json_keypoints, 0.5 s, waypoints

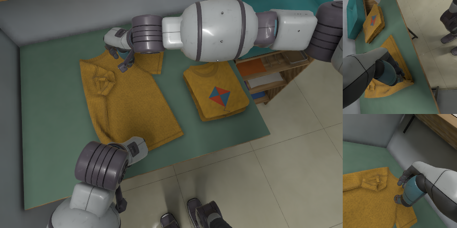R 698 1 123, 14 1 -99, 90 41 13, 36, tips 21 30 153, 30 86 154, 6 86 154. L 382 128 65, 26 44 -86, -23 89 39, 0, tips 19 -51 153, 31 -62 155, 6 -58 153. Base. Camera 212 43 721, 34 -17 -93, -42 -91 2
{"right": {"points": [681.6, 0.4, 241.6, 673.0, -10.4, 119.2, 723.3, 12.4, 126.4], "thumb": [21.2, 30.2, 153.2], "index": [29.9, 86.2, 154.3], "middle": [5.7, 86.3, 154.2]}, "left": {"points": [350.5, 74.8, 168.4, 379.7, 136.7, 69.3, 384.3, 118.8, 61.5], "thumb": [19.1, -50.5, 153.2], "index": [30.6, -62.3, 154.8], "middle": [6.2, -57.6, 153.0]}, "base": [0.0, 0.0, 0.000]}

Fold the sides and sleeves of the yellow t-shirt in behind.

{"right": {"points": [682.1, 1.1, 241.7, 673.4, -9.7, 119.2, 723.9, 13.3, 126.4], "thumb": [21.3, 29.9, 153.2], "middle": [5.7, 86.1, 154.2]}, "left": {"points": [349.3, 40.4, 138.1, 381.2, 118.1, 51.7, 385.2, 101.8, 40.9], "thumb": [24.0, -77.2, 142.1], "index": [28.4, -42.5, 146.5], "middle": [6.6, -51.5, 149.7]}, "base": [0.2, 0.2, 0.000]}
